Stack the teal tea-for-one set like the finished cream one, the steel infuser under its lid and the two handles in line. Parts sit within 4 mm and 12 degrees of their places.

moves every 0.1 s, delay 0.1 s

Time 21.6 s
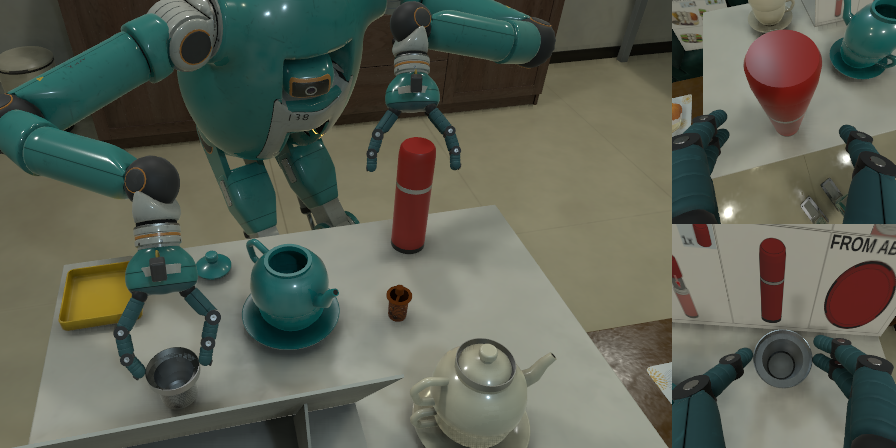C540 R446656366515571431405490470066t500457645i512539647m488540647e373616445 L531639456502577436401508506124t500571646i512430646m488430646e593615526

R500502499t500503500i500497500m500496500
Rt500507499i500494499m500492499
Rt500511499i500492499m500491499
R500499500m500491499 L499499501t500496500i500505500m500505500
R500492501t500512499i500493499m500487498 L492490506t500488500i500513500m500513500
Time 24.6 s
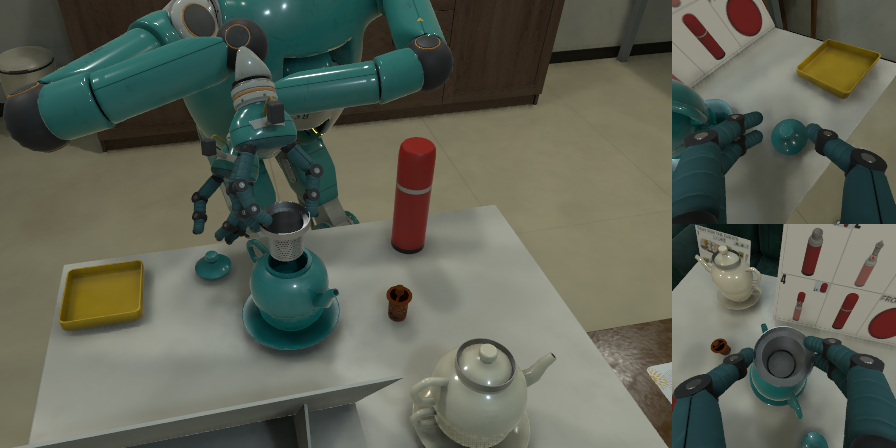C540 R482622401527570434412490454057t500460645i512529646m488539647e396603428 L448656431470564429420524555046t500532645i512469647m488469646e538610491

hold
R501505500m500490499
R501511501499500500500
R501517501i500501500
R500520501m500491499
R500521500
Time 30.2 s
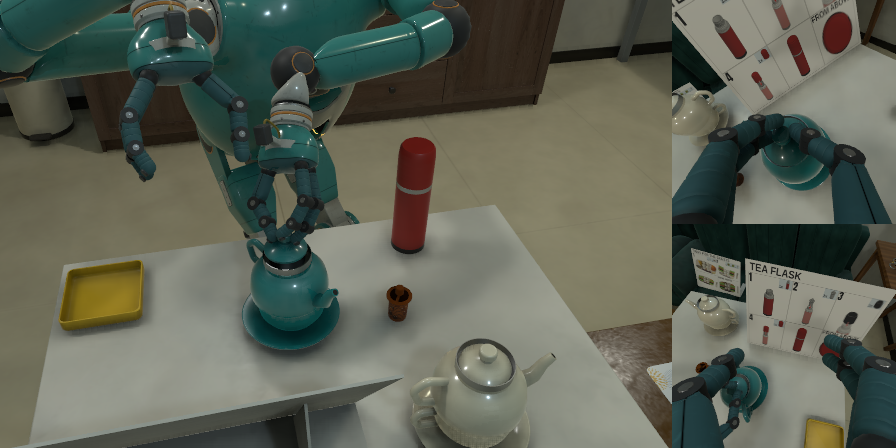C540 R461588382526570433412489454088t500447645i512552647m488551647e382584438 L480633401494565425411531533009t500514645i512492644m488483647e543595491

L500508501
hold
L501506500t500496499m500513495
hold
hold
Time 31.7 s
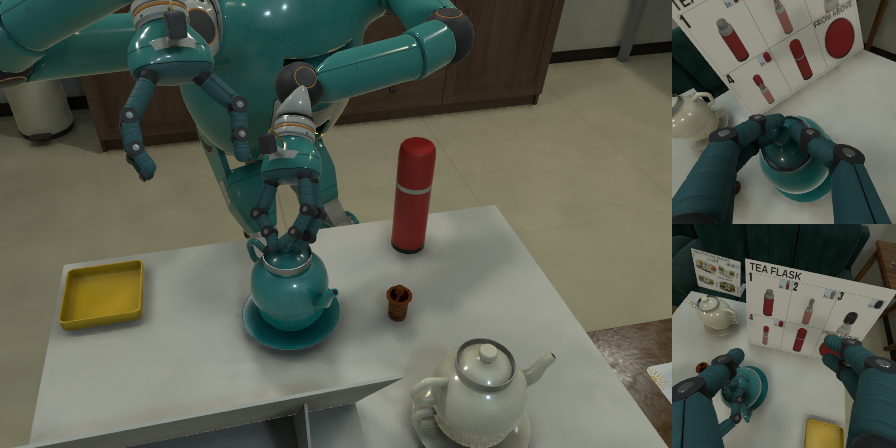C540 R461588382527570433412490454088t500447645i512552647m488551647e382584438 L480636400493559420410532531008t500514645i512493644m488483646e545599491

hold
L500501500t500495498m500509497
L500500500t500498499m500503499
Lt500501500i500499500m500499500
L500498500t500502500i500498500m500498500
L501494503t500504500i500496500m500497500
L502490507t500504500i500495500m500496500
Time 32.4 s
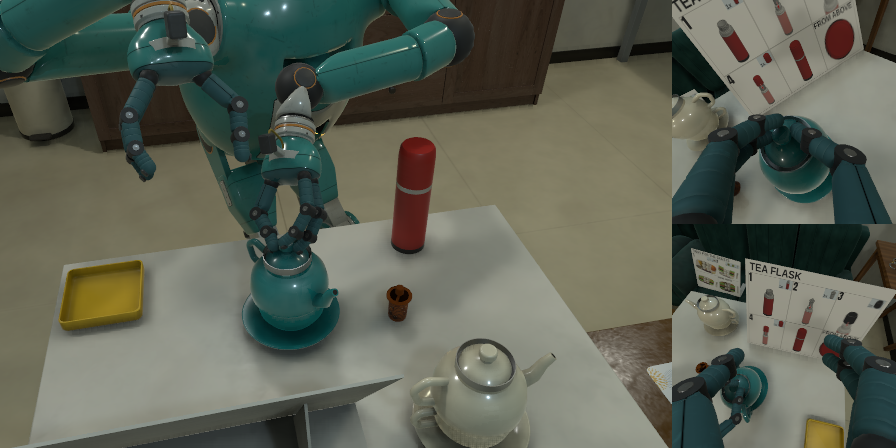C540 R461588382526570433412489454088t500447645i512552647m488551647e382584438 L480635400493559419410532531012t500516645i512492644m488481647e545599491

L505485513t500513500i500484502m500488500
L509481518t500516500i500479502m500486500
L514479522t500514500i500482502m500490500
L517480524i500488501
L515483522
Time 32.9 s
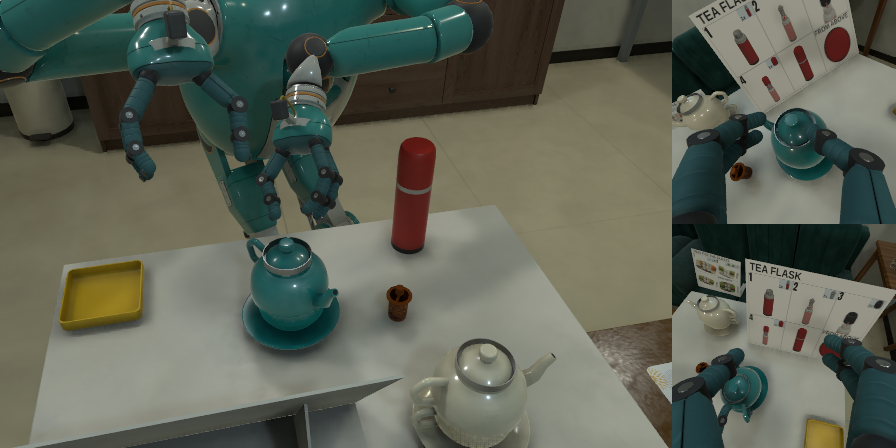C540 R461588382527570433412490454088t500447645i512552647m488551647e382584438 L485626409493558419410532531045t500532645i512471646m488468647e553594493

L511487517
L506493509
L502498503
hold
hold
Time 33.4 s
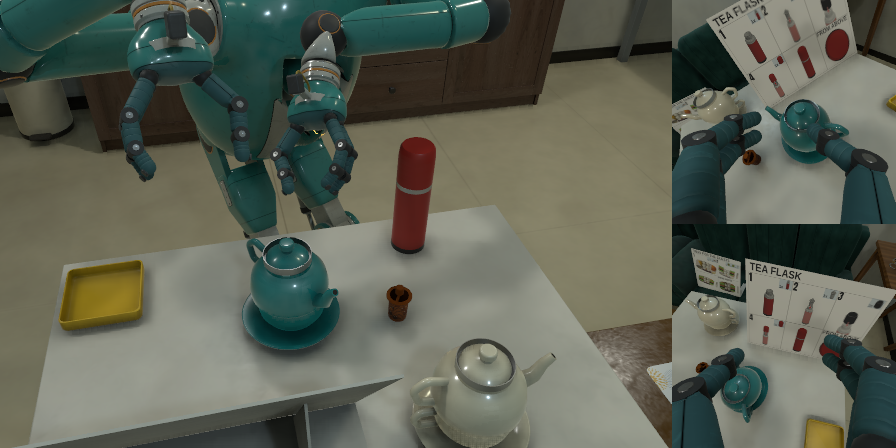C540 R461588382527570433412490454088t500447645i512552647m488551647e382584438 L489621416493559419410532531049t500534645i512467646m488467647e560590496

hold
hold
hold
hold
hold
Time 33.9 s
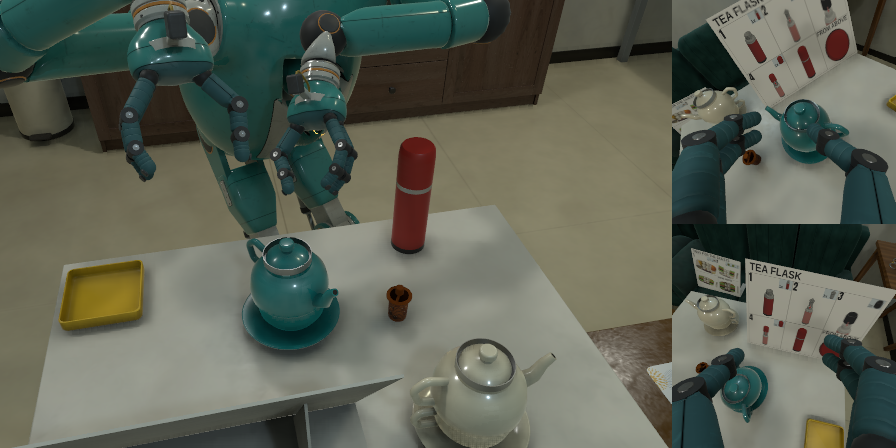C540 R461588382526570433412489454088t500447645i512552647m488551647e382584438 L489621415493559419410532531049t500534645i512467646m488467647e560590496

done
